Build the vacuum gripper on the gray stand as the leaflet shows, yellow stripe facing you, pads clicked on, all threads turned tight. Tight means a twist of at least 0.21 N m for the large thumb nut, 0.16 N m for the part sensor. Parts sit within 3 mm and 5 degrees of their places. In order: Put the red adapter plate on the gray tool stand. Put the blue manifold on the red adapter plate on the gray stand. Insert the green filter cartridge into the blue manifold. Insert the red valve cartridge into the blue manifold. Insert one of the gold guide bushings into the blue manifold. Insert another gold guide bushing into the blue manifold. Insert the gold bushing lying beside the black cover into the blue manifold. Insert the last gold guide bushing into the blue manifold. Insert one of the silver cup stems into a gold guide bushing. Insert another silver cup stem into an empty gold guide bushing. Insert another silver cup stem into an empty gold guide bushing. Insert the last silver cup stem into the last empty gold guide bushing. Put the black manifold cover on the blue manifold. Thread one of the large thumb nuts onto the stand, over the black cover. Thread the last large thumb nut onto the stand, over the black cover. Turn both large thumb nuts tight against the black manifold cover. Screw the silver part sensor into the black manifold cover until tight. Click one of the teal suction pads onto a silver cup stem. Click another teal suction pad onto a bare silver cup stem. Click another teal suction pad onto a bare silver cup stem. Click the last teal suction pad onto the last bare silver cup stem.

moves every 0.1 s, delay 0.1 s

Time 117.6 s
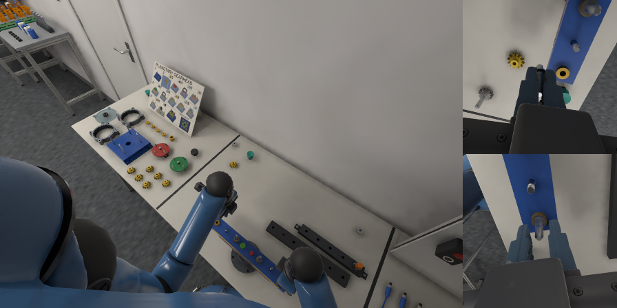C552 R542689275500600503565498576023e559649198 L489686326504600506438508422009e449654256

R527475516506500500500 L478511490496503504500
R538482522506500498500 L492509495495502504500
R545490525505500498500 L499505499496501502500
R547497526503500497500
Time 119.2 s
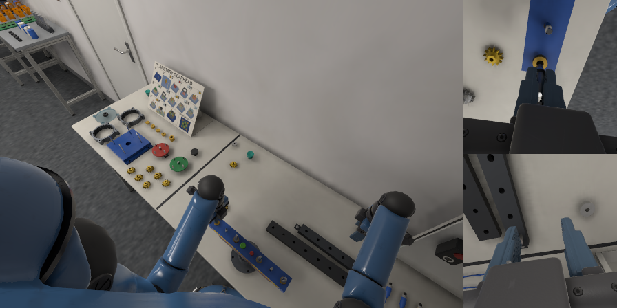C552 R617696314499600500564500577050e571648250 L484690323500600500435500424009e448654255

R538523521
R534525519
R525522514
R515516509
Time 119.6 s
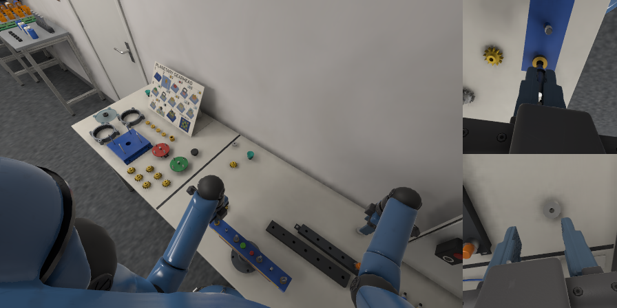C552 R632706322500600500564500577050e581642260 L484690323500600500435500424009e448653254

R507509504
hold
hold
R499500500500500500500
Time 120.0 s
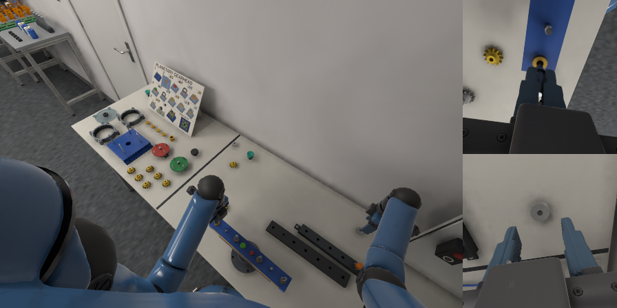C552 R634708323500600500564500577050e583640261 L484690323500600500435500424009e448654255

hold
R500500501
L501501500
L501503500
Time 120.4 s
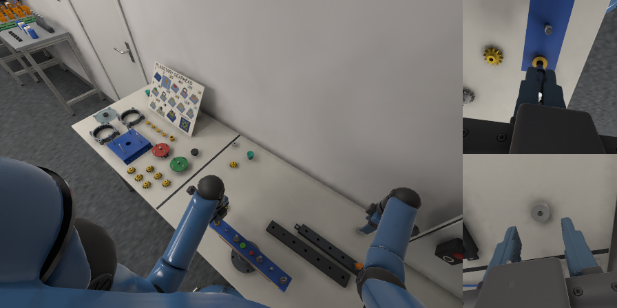C552 R634708323500600500564500577050e583640261 L484690323500600500435500424009e448654255

L500504500
L500505499
L500505499
L500505500
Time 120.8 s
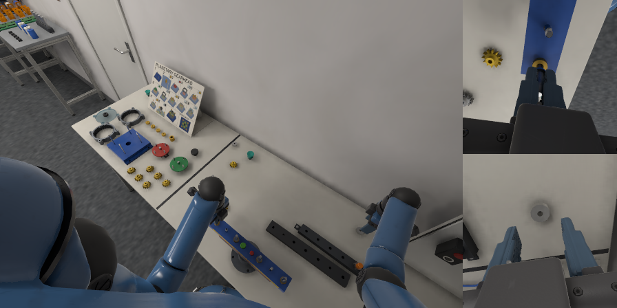C552 R634708323500600500564500577050e583640262 L484692323500600500435500424009e448653254

L500505500
L500505500
L500505500
L500505500
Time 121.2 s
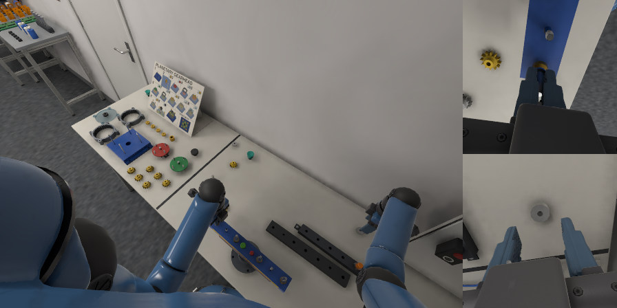C552 R634708323500600500564500577050e583640262 L484695323500600500435500424009e448653254

L500505500500500500514
hold
L500501500
hold
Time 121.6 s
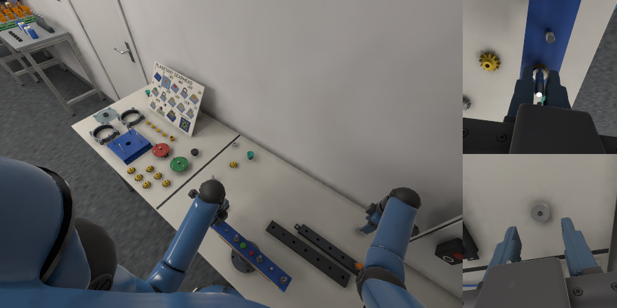C552 R634708323500600500564500577050e583640262 L484696323500600500435500424023e448653254

hold
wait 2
R500510500 L500490500
R501521500 L501479500501500500500
R501526500 L505475500505499498500
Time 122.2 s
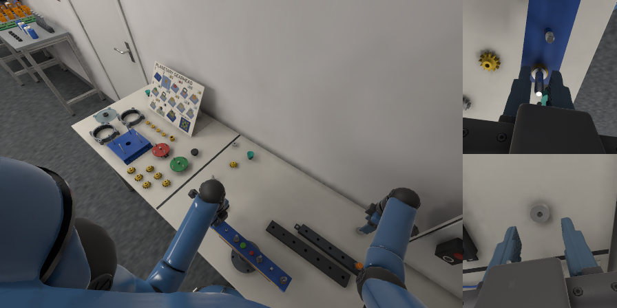C552 R634711323500600500564500577050e584640262 L484693323500600500435500424023e448653254

R501527500 L512475500508499495540
R500523499 L526478498507500495500
R500517499500500500467 L540482495504500496500
R500511500 L548492494501500497500
